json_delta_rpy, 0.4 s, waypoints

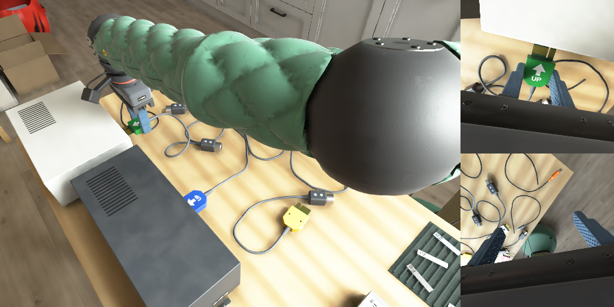R 846 -174 275, 0 0 -100, 0 -100 0, 110. L 957 89 60, 0 0 -100, 71 -71 0, 39. Camera 693 594 556, 7 -65 -76, -100 -9 -2

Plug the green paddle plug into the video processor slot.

{"right": {"position": {"x": 0.5, "y": 0.7, "z": -0.4}, "rotation": {"roll": -0.1, "pitch": 0.0, "yaw": 0.0}}, "left": {"position": {"x": 0.6, "y": 1.3, "z": -2.0}, "grip": 0.26}}
